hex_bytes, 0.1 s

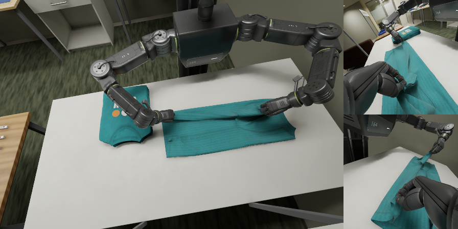R -81 745 373, -5 93 37, 99 0 15, 0, tips 15 42 101, 18 51 107, 5 47 105, -10 41 103, -23 42 91. L 382 674 357, -6 96 28, 96 -2 28, 0, tips 10 -43 100, 18 -45 105, 1 -47 105, -11 -41 103, -23 -42 92. Base. Camera 815, -7 89 45, 100 8 0

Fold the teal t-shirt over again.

7C980181C801868801FFF8008008008008008008008008008008008008008008007777F185E7FC84B839FFF800800800800800800800800800800800800800800800800800800
